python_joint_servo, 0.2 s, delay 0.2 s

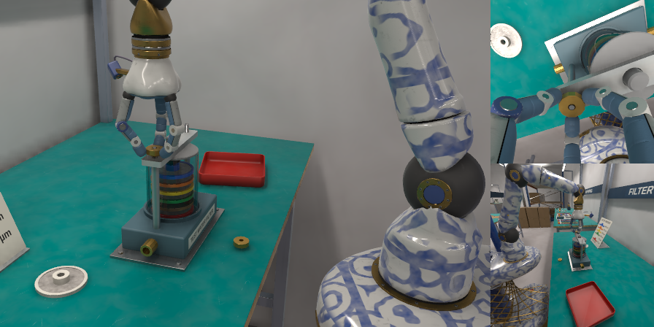R joints 36 19 27 89 -9 74 150, 498 -121 203, -1 0 -100, -93 -36 1, 28, tips 0 -22 147, 18 11 147, -19 11 146. Torso joints 422. Base. Camera 393 639 475, -6 -93 -36, -100 4 5
arm.servo_j([0.628, 0.333, 0.463, 1.556, -0.152, 1.296, 2.624])
arm.gripper.move(0.028)
arm.move_thumb(0.000, -0.022, 0.147)
arm.move_index(0.018, 0.011, 0.147)
arm.move_middle(-0.019, 0.011, 0.146)
torso.move(0.422)
base.move(0.000, 0.000, 0.000)

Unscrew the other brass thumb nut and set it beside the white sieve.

arm.servo_j([0.646, 0.331, 0.486, 1.560, -0.160, 1.297, 2.462])
arm.gripper.move(0.009)
arm.move_thumb(0.000, -0.010, 0.142)
arm.move_index(0.004, 0.002, 0.139)
arm.move_middle(-0.006, 0.004, 0.139)
